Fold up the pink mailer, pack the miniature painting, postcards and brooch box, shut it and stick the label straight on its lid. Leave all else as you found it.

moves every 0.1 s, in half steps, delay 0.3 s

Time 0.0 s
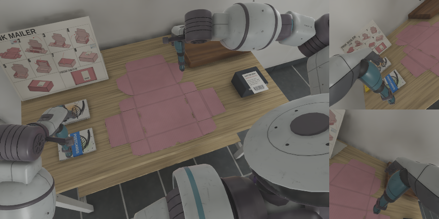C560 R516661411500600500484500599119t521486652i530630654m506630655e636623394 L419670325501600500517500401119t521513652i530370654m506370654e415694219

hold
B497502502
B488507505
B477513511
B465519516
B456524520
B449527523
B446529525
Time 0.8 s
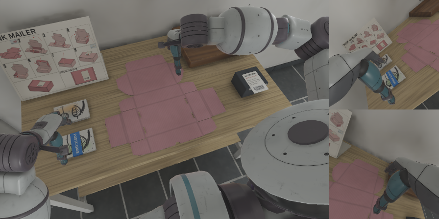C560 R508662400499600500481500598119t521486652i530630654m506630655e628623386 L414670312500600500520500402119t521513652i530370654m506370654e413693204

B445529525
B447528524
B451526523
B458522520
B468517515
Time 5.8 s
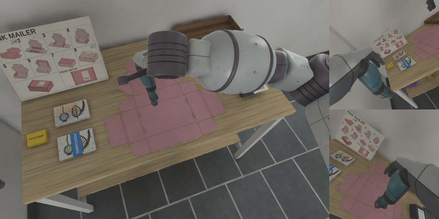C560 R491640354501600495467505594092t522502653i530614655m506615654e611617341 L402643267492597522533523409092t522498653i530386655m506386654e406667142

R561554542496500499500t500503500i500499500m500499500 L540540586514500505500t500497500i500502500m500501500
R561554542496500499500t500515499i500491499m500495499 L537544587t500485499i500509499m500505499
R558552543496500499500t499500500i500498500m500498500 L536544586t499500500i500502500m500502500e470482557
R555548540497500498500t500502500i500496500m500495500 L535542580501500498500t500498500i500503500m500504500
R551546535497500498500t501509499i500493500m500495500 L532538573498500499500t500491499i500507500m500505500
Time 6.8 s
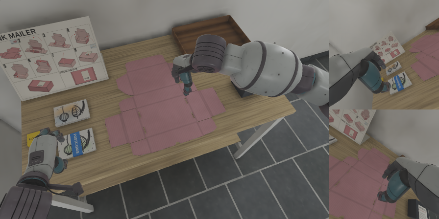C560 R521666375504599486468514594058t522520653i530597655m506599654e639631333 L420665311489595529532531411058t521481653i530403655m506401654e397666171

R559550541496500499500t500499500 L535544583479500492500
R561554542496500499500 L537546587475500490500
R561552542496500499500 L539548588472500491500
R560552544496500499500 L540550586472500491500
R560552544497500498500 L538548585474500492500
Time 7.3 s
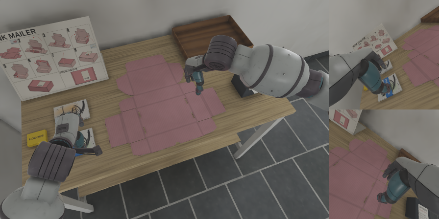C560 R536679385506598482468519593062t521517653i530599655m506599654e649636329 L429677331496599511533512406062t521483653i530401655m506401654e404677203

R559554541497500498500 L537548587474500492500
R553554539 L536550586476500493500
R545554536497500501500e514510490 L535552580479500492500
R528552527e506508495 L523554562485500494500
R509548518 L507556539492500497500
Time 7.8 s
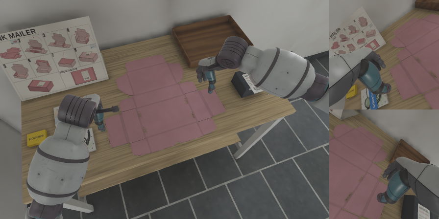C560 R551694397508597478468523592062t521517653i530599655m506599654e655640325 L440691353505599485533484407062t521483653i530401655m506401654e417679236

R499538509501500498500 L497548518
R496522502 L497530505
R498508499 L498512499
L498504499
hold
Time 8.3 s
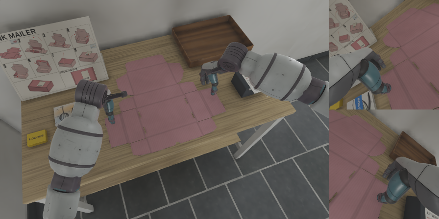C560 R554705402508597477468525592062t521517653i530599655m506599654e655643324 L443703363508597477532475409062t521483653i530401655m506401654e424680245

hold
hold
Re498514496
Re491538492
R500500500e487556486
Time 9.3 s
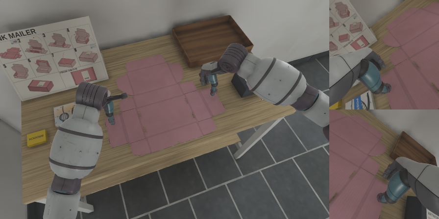C560 R555705401508597477468524592062t521517653i530599655m506599654e651657320 L443704363508597477532476408062t521483653i530401655m506401654e424681244

Re464560482
Re459560481
Re455558481
Re450556480
R497500501e446552480
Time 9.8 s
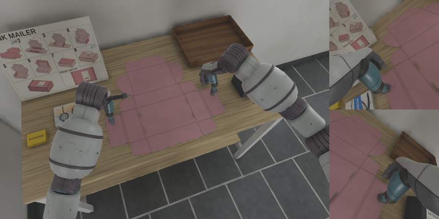C560 R555705401507597477468524592062t521517653i530599655m506599654e643674315 L443704363508597477532476408062t521483653i530401655m506401654e424681244

Re443550480
Re440548478
Re437546478
R498500499e447534482
Re471516492
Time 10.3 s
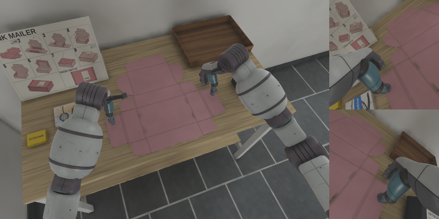C560 R555706402507597477469524592062t521517653i530599655m506599654e628688309 L443704363508597477532476408062t521483653i530401655m506401654e424681244

hold
hold
hold
hold
R500504500 L502508501
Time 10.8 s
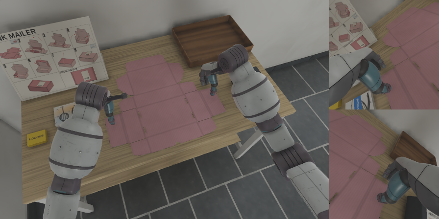C560 R555706401508597477469524592062t521517653i530599655m506599654e622693307 L443704363508597477532476408062t521483653i530401655m506401654e424681244

R503514502 L506526502
R505522503 L509536501498500499500
R504520498 L506532499
R502514494 L503520495
R504510491 L502512490
R504506488 L504510488
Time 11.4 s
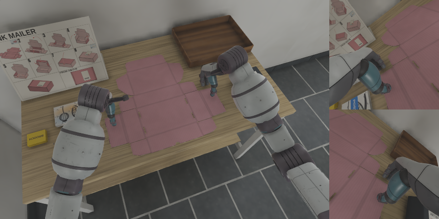C560 R555709402508597477469524592062t521517653i530599655m506599654e622694306 L445709363508597477532475409062t521483653i530401655m506401654e425683244

R502506490 L504508488
R506506480 L508506479i500502500
R515506457i500498500 L514506459i501503500
R522506440 L520506443497502501500
R523504431 L522504437
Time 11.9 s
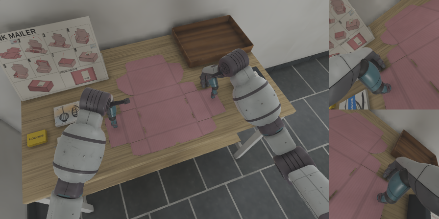C560 R556709399507597478468523592062t521517653i530600655m506599654e624695303 L445709361508597478532477408063t521483653i530399654m506401654e424684241

R522504433497502498500 L521502439496502499500i500502500
R523504436 L521504442
R521504434496502499500 L521504442496502499500
R522504433i501499500 L522504440498504499500i499501501
R524504434498502499500 L522504440
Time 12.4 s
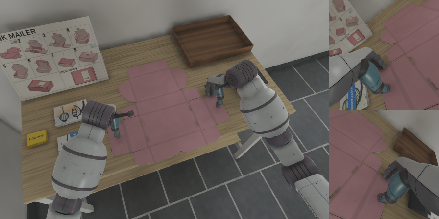C560 R562709384507597478470523592062t521517653i530599654m506600654e633702293 L450709346508597478531477408062t521483653i530401654m506400654e421688229

R522504437 L522504444496502499500
R518504447 L518504454i500501500
R512504462 L511504466
R507504476 L506504480
Ri499500500 L503504492
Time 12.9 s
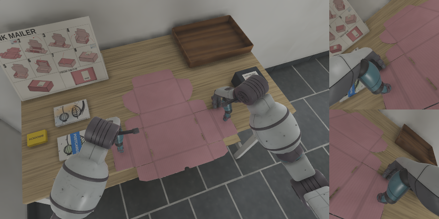C560 R568709367507597479471522593062t521517653i530598654m506600654e642706282 L456709331507597478529477407062t521483653i529401655m506400654e418690218

Ri499500501
hold
Ri499501501 Li500500499
R498492499497500498500t500503500i500497500m500497500 L504488505t500503500i500497499m500498500
R492462497t500507500i500494499m500494500 L506454519t500507500i501492499m500494500
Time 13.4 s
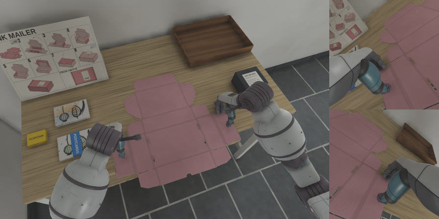C560 R569709363507597478471523593062t521517653i530598655m506600654e643707280 L457709328507597477529476407062t521483653i530402655m506400654e418691217

R484444489497498498500t500510500i500490499m500490500e510466546 L512436542500500500500t500510500i500489500m500491500
R478452472498492499500t500511500i500489500m500489500e540452545 L521458571502500501500t500511500i500489500m500489500
R478474455498488499500t500502500i500500501m500497500e556452529 L531488592502500501500t500512500i500489500m500489500
R473492440497482501500t500507498i500495499m500498499e559456514 L535502600504500501500t500512500i500489500m500489500
R471502429499480502500t500499500i500498500m500499500e560456508 L534504602506500502500t500512500i500489500m500489500
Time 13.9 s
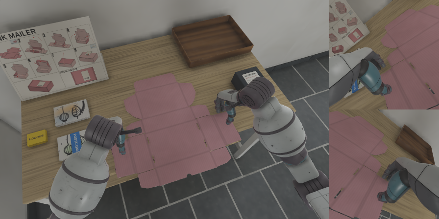C560 R567701361508597477470525592047t522524653i530591654m506592654e646701288 L459700334507597477529476407077t521490653i530393654m506394654e421688229

R469504425499478502500t500502500i500495499m500496500e559456509 L534504602506500502500t501511500i500491501m500488500
R469504425498478503500t500501501i500497500e543464508 L534504602506500502500t501510498i500491499m500488500
R471506426496478502500t500503500i500498500m500496500e521486498 L533504603506500502500i500494499
R471506426496478502500t500505500i500497500m500499500 L535506604506500502500t500504499i500497499
R469504425498480503500t501518495i500488497m500494498 L535506604508500503500
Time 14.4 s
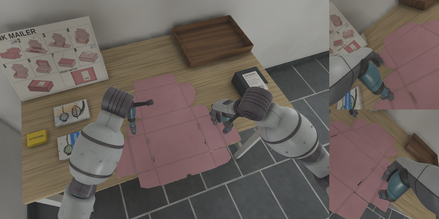C560 R559699343513597479454525586037t521528653i530585654m506587654e660689291 L468700361507598479529478407113t521509653i530375655m506376654e433685251

R469506425499480502500t500501500i500501500m500499500 L534506602508500503500
R471504426499478502500i500503501 L534504602
R470506428497478501500 L535504604507500500500
R471510433497482501500 L535506604509500501500
R476518444499486502500 L533506603508500503500e560450564
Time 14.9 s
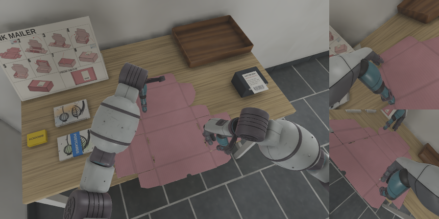C560 R552700323516597481438525575021t522539651i530579653m506582653e659692289 L477701389505598483529482406119t521514652i530371654m506370654e449677271

R481528457 L533506603508500503500e568442564
R488528472 L528504583e561450549
R494516488 L516502543506500502500
L502502511
hold
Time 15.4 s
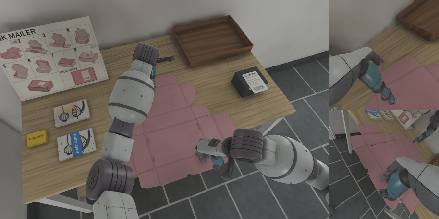C560 R545705308518597483429525566031t521532653i530583655m506583654e656696286 L486703416504599486529485406119t521514652i530371654m506370654e467662289

hold
hold
hold
R503500502 L501502503
hold
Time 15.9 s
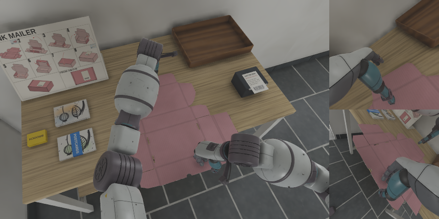C560 R545706307518597483429525566031t521532653i530583655m506583654e656697285 L487703419504599488529487405119t521514652i530371654m506370654e467662290

hold
hold
Lt504497501i500497499
Lt535478503i501489495m500491499
Lt567440490i504469483m500478495
Lt570406466i506459472m500460487
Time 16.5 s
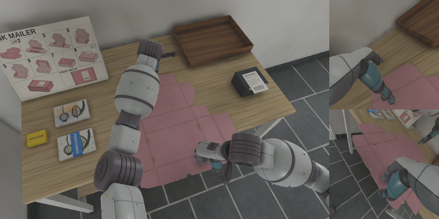C560 R545706308518597482429525566031t521532653i530583655m506583654e657697285 L487703420504599488529487405119t522514652i530371654m506370654e468662290

Lt532390444i507460469m501453476
Lt491412448i504479482m501464477
Lt476448468i502491491m501483486
Lt483479486i501497496m500498498
Lt492494498i499517510m500509507
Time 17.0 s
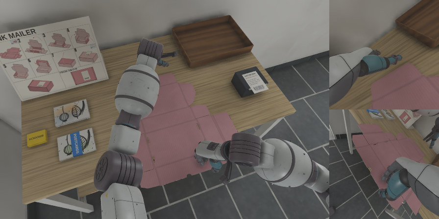C560 R545706308518597482429525566031t521532653i530583655m506583654e657697285 L487703420504599488529487405053t595395605i537327625m506317633e468662290

Lt500502502i497546516m500539519
Lt502505505i496562510m500565513
Lt502504503i497555494m500564502
Lt506505502m500544490
hold
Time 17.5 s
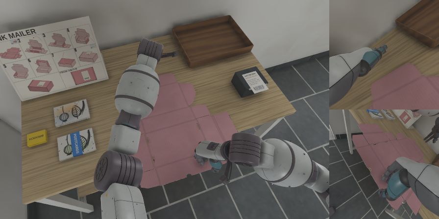C560 R545706308518597482429525566031t521532653i530583655m506583654e657697285 L487703420504599488529487405000t578377595i534369640m507351647e468662290

Lt504503501
Lt501502502
R501504498500498500500 L500504500t500501501
R499514497 L497514501500498500500
R499520497503498499500 L497524498
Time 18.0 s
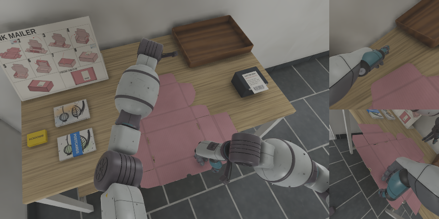C560 R545706308518597483429525566031t521532653i530583655m506583654e657697285 L487703420504599488529487405000t583382598i533399630m507395637e468662290

R501522498 L498530499
R501520498500500500500 L500532500
R500522500 L501534498
R500520500 L505528489
L509516472
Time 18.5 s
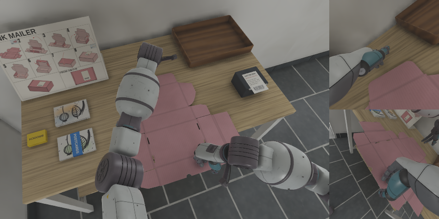C560 R545711307518597484429525566031t521532653i530583655m506583654e658697283 L487709420504599488530487406000t583382598i533400630m507395637e469664289

L511504459
Rm500501501 L512500455
R500494500 L512500465
R502482501 L505500482
R506468509
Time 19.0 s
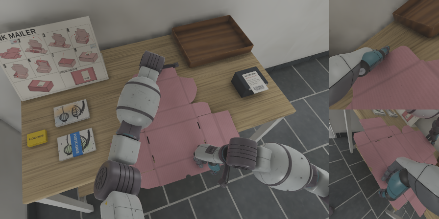C560 R545713307518597484429525566030t521532653i530583655m506583654e659698282 L489713412504599489530488405000t583382598i533400630m507395637e465672283

R512458521
R524458536502498501500
R537468555502496504500
R547484569504494505500
R553496578505492506500
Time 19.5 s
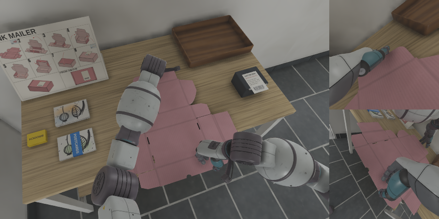C560 R548705312518597484428524565031t521532653i530583655m506584655e660694286 L490713410504599488530487406000t583382598i533400630m507395637e464674281

R556504580506490509500
R558508582506490509500
R559508580506490509500
R557506579507490507500
R554508576507490507500
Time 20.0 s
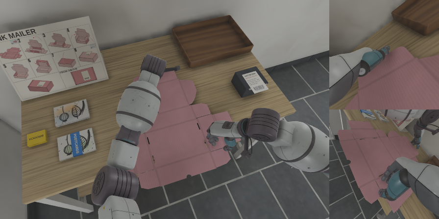C560 R562704332513599489422517560031t521532653i530583655m506584655e676683283 L490713410504599488530487406000t583382598i533400630m507395637e464674281

R550510571507492507500
R539514556505494506500
R519522528
R505528506
R498528499
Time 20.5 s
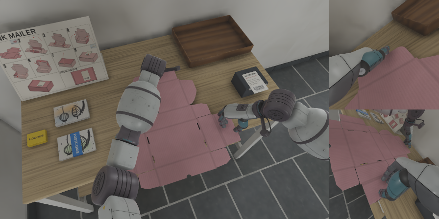C560 R575706352507600495416508554031t521532653i530583655m506584655e685676279 L490713410504599488530487406000t583382598i533400630m507395637e464674281

R498524499 L500500500
hold
R502518497i500503500
Ri501503501
Ri501504501m500501500 Li501500499
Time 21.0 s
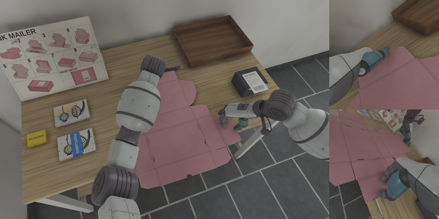C560 R575710353505600497416506554030t521532653i529581654m506583655e685677277 L490713409504599488530487405000t583382598i533400630m507395637e464674281

L500494500500502500500
Ri501505501 L502482497500506500500
Rm499501500 L502464494500508500500
Ri500505502 L501448491500506500500e479484502
Ri500506502 L502432487500506500500
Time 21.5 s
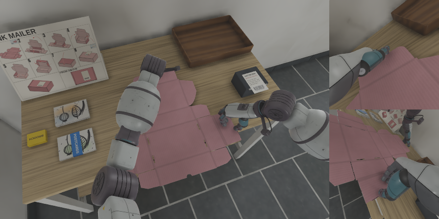C560 R575710353505600497416506554030t521532653i530582654m506584654e685677277 L490711409503599488528487405000t583382598i534399629m507395637e463673281

L503420482500508500500i499500500
L505414475500508500500
Ri501507502m501500500 L506410467500508500500
L507412461500508500500i500501500
Ri501507502 L510414454500508500500e469480496
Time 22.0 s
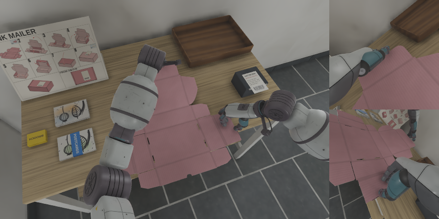C560 R575710353505600497416506554031t521532653i530582654m505584654e685677277 L491693404502599489522488403000t583382598i533399630m507395637e458669282

Ri501507502 L513418446503508499500e448468491
Ri500508502 L513424439504510501500e443472485
L515432430506514499500i500501500e452488479
L518438425507518500500
L519444420510520500500
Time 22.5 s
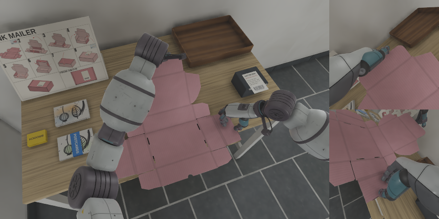C560 R576710353505600497416506554031t521532653i530582654m506584654e686677277 L494670391501600492514492401000t583382598i533399630m507395637e447664279

L519452416508520498500
Ri501509502 L517460412508522498500
L519466409508524498500i500501500
L519472406509524497500
L520482404509524497500
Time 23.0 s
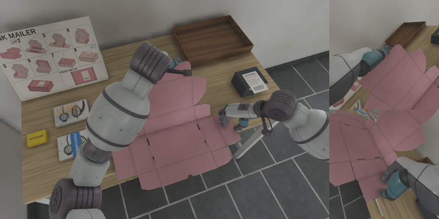C560 R576710353505600497416506554031t521532653i530583654m506584654e686677277 L499655369500600503496503400000t583382598i533399630m507395637e436667270

L523492404505522496500e469520454
Ri500509502 L523500407499520494500i500501499
Ri500510502 L522508408493516495500
L525516408487514494500
L522530416484512491500i500501500
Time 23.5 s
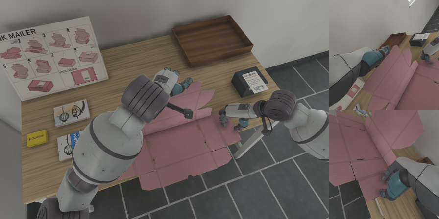C560 R576710353505600497416506554031t521532653i530583654m506584654e686677277 L505650344504599510475511404000t583382598i533399630m507395637e428672258

L518558432484512491500
L513584450486512493500
L509592462487512494500
L504594476490510493500
L499598494496508495500
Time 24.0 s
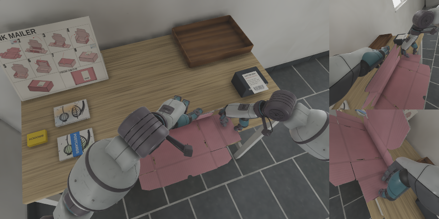C560 R576710353505600497416506554031t521532653i530583654m506584654e686677277 L510661323510599500465503407000t583382598i533400629m507395637e426682245

Ri501510502 L494600515499508497500i500500501
L490596532501506498500i500499501
Ri501511502 L485592543501504498500
L484590552501504498500
L484582555503504499500
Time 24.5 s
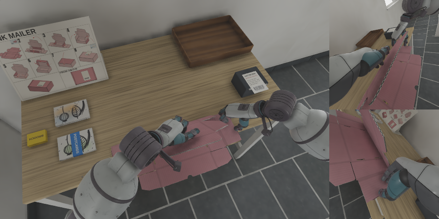C560 R576710353505600497416506554031t521532653i530583654m506584654e686677277 L510687322514599495457502410000t583382598i533400630m507395637e425693229

L485570546507502500500
L491558530509500501500
L496546512509498501500
Ri500511502 L500542500510500502500
L501546496509500504500
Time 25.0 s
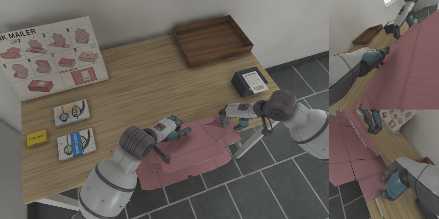C560 R576710353505600497416506554031t521532653i530583655m506584654e686677277 L506706333515599499455505411000t583382598i533399629m507395637e428697224

L501546496505500506500i500500504
Li500500506
Li500501507
Li500502508
hold
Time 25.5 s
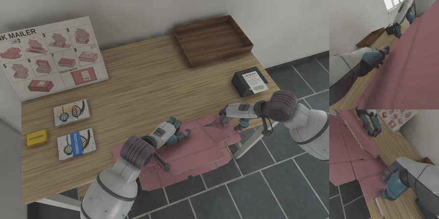C560 R576710353505600497416506554032t521532653i529584655m506584654e686677277 L507710334515598509456515412000t583382598i533398625m507395637e428700217

Ri501509502 Li500501509
L497532501i500500510
L497530501
L499530502i499499509
L499532502
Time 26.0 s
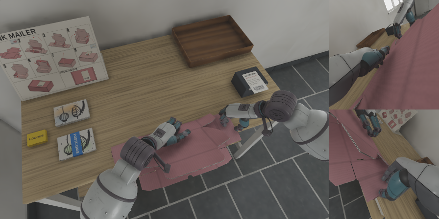C560 R576710353505600497416506554032t521532653i530584655m506584654e686677277 L507709334515598510456516412000t583382598i534400627m507395637e428700216

Li499498508
Ri501508502 Li499497507
Li499496507
hold
Li499495506
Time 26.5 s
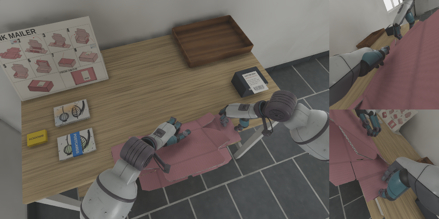C560 R576710353505600497416506554032t521532653i530584655m506584654e686677277 L507709333515598510455516412000t583382598i533401630m507395637e428700216

hold
Ri501508501 Li500494505
hold
Li500493505
hold
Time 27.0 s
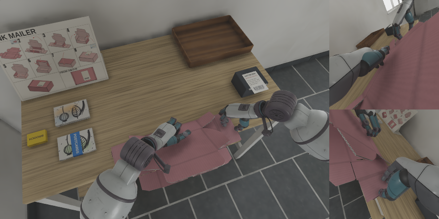C560 R576710353505600497416506554032t521532653i530584655m506584654e686677277 L507709333515598509455515412000t583382598i533401630m507395637e428700216

Li499493505
hold
Li499492505
Ri502507501
Li499492504
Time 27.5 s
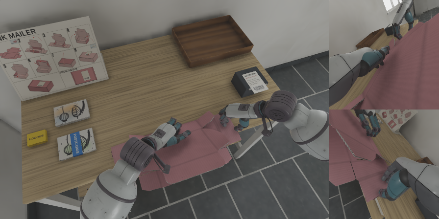C560 R576710353505600497416506554032t521532653i530584655m506584654e686677277 L507710333515598509455515412000t583382598i533401630m507395637e428700216

Li499491504
hold
hold
Ri501506501
L497520508492498504500i498491505
